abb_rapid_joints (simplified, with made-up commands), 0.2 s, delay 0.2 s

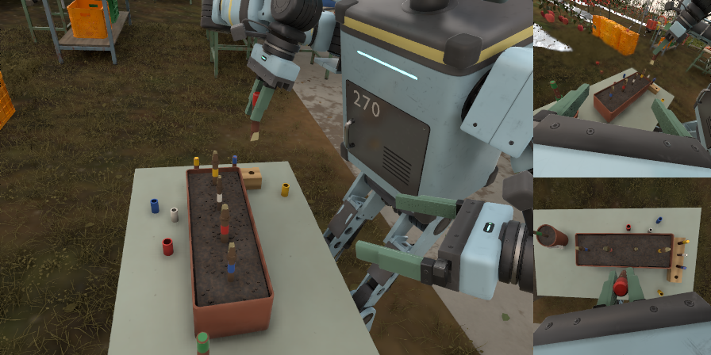R joints 113 25 -75 122 -96 105 97, 397 -70 402, 33 -2 -95, -4 -100 1, 17. L joints 23 51 23 121 -66 79 -37, 397 305 420, 36 -87 -35, -92 -38 1, 110. Torso joints 473. Base. Camera 701 493 706, -43 -69 -59, -88 47 9
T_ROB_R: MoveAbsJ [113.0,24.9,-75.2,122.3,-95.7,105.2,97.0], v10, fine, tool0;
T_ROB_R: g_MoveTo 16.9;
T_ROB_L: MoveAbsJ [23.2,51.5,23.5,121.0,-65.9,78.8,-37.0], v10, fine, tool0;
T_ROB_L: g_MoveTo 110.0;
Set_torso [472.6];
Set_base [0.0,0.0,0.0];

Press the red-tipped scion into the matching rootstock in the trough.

T_ROB_R: MoveAbsJ [111.4,15.2,-88.6,111.0,-104.0,97.1,107.8], v300, fine, tool0;
T_ROB_R: g_MoveTo 7.3;
T_ROB_L: MoveAbsJ [23.1,51.4,23.5,121.0,-66.0,78.8,-37.0], v10, fine, tool0;
